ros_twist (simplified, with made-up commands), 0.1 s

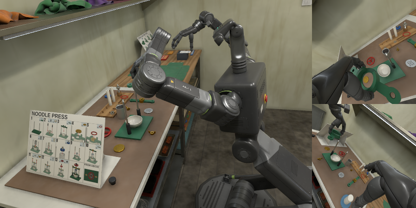R 438 -239 385, 22 19 -96, 71 64 29, 96, tips 15 -12 123, 21 106 124, 4 106 125, -13 107 122, -28 104 102. L 471 151 340, 0 0 -100, -93 -36 0, 73, tips 15 -2 124, 24 -90 125, 6 -90 125, -10 -43 56, -22 -42 51. Base. Camera -135 964 736, 49 -72 -48, -85 -51 -10

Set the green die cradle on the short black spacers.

right_twist: {linear: {x: 0.005, y: 0.000, z: -0.002}, angular: {x: 0.00, y: 0.00, z: 0.00}}
right_gripper: {position: 0.096}
right_thumb: {thumb_x: 0.000, thumb_y: 0.000, thumb_z: 0.000}
right_index: {index_x: 0.000, index_y: 0.000, index_z: 0.000}
right_middle: {middle_x: 0.000, middle_y: 0.000, middle_z: 0.000}
right_ring: {ring_x: 0.000, ring_y: 0.000, ring_z: 0.000}
right_little: {little_x: 0.000, little_y: 0.000, little_z: 0.000}
left_twist: {linear: {x: 0.005, y: 0.000, z: -0.002}, angular: {x: 0.00, y: 0.00, z: 0.00}}
left_gripper: {position: 0.058}
left_thumb: {thumb_x: 0.000, thumb_y: 0.000, thumb_z: 0.000}
left_index: {index_x: 0.000, index_y: 0.000, index_z: 0.000}
left_middle: {middle_x: 0.000, middle_y: 0.000, middle_z: 0.000}
left_ring: {ring_x: 0.000, ring_y: 0.000, ring_z: 0.000}
left_little: {little_x: 0.000, little_y: 0.000, little_z: 0.000}
cmd_vel: {linear: {x: 0.020, y: -0.093}, angular: {z: 0.55}}
